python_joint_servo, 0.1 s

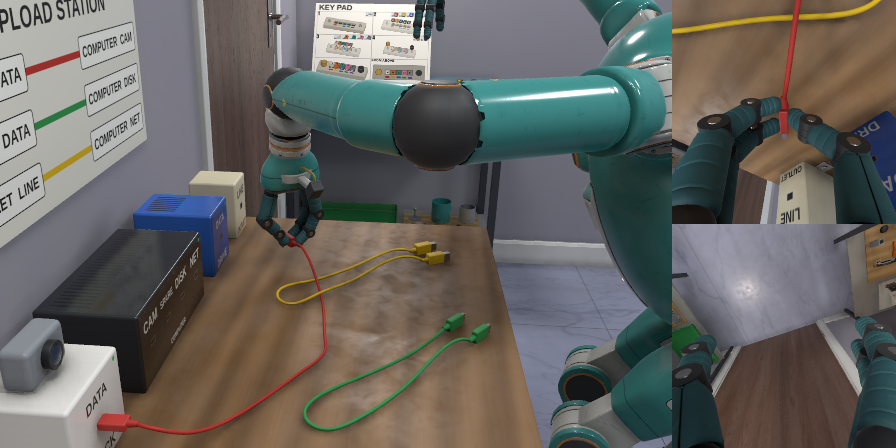R joints 155 83 -105 82 -64 103 119, 528 -342 299, 0 0 -100, 0 100 0, 126, tips 0 -75 146, 12 74 147, -12 74 147. L joints 97 81 -65 96 96 -77 -90, 564 298 48, 9 -14 -99, 61 79 -6, 3, tips 0 10 145, 12 -10 146, -12 -9 146. Torso joints 347. Base. Camera 116 1188 474, 36 -85 -38, -92 -39 1
right.servo_j([2.704, 1.443, -1.830, 1.432, -1.112, 1.803, 2.082])
right.gripper.move(0.126)
right.move_thumb(0.000, -0.075, 0.146)
right.move_index(0.012, 0.074, 0.147)
right.move_middle(-0.012, 0.074, 0.147)
left.servo_j([1.685, 1.418, -1.139, 1.682, 1.676, -1.346, -1.562])
left.gripper.move(0.003)
left.move_thumb(0.000, 0.010, 0.145)
left.move_index(0.012, -0.010, 0.146)
left.move_middle(-0.012, -0.009, 0.146)
torso.move(0.347)
base.move(0.000, 0.000, 0.000)

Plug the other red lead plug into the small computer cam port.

left.servo_j([1.694, 1.496, -1.123, 1.721, 1.659, -1.371, -1.472])
left.gripper.move(0.000)
left.move_thumb(0.000, -0.011, 0.133)
left.move_index(0.012, 0.007, 0.138)
left.move_middle(-0.012, 0.008, 0.138)
